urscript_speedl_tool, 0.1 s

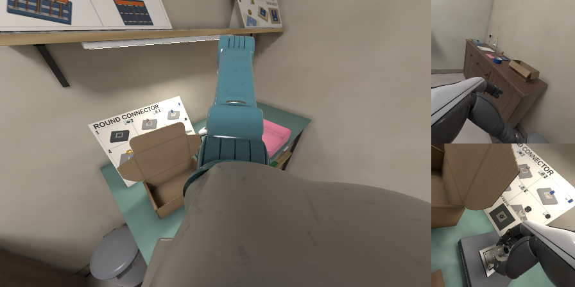R -51 506 600, 0 100 1, -92 0 40, 23, tips 10 27 123, 25 66 125, 6 65 124. L -350 418 -253, -31 52 79, 90 -11 43, 96, tips 15 12 123, 21 -106 124, 4 -106 125. Base. Head -86 39. Camera 564, 0 63 77, 100 0 0

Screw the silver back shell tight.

speedl(in_tool([0.004, -0.001, 0.004, -0.02, 0.00, 0.04]), a=5) # right
rq_move(230) # right
set_thumb([0.004, -0.012, 0.006]) # right
set_index([-0.007, 0.016, 0.007]) # right
set_middle([0.001, 0.013, 0.004]) # right
speedl(in_tool([0.000, 0.000, 0.000, 0.00, 0.00, 0.00]), a=5) # left
rq_move(0) # left
set_thumb([0.000, 0.000, 0.000]) # left
set_index([0.000, 0.000, 0.000]) # left
set_middle([0.000, 0.000, 0.000]) # left
set_base([0.000, 0.000, 0.00])
set_head([0.00, 0.00])
